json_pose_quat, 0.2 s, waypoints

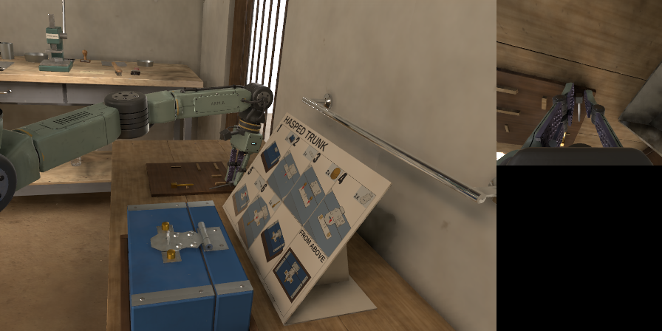R 781 339 834, -19 -5 -98, 25 -97 0, 18. Base. Camera 463 -650 1298, 31 87 -38, 95 -30 10
{"arm": {"position": [0.781, 0.339, 0.834], "rotation": [0.012, 0.987, 0.125, -0.095], "gripper": 0.018}, "base": [0.000, 0.000, 0.000]}

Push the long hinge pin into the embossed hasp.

{"arm": {"position": [0.781, 0.338, 0.834], "gripper": 0.000}}
